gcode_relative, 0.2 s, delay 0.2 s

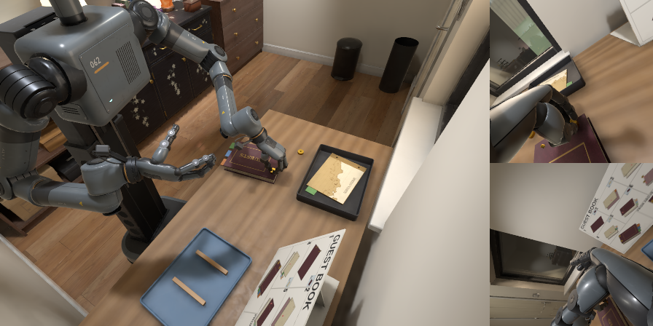R 428 -171 364, 41 89 21, 87 -31 -37, 96, tips 17 -13 122, 29 106 123, 6 107 125, -18 107 121. L 577 67 53, -2 -2 -100, -100 4 2, 6, tips 15 -38 121, 25 -58 122, 6 -64 124, -13 -41 57. Camera 716 -585 812, -24 64 -73, 95 30 -5

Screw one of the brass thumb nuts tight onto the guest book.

T1 G91 G1 X0.0 Y0.4 Z0.1
T2 G91 G1 X-0.6 Y1.4 Z-1.0 A-0.3 B-0.3 C-18.1 S0.0
T2 M100 (thumb) -1.0 3.2 2.1
T2 M100 (middle) 0.0 -0.8 1.0
